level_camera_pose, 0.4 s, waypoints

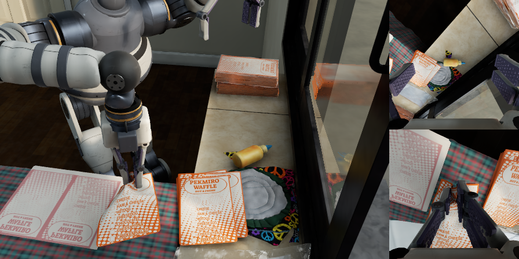R -121 528 543, -1 100 0, 98 1 22, 10. L 74 329 784, 0 100 0, 80 0 60, 120. Camera 615, 0 61 80, 100 -1 0
R470632386499600500598501522010 L519582446500600500580500560120

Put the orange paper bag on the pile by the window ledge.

R495636398500600500600500504010
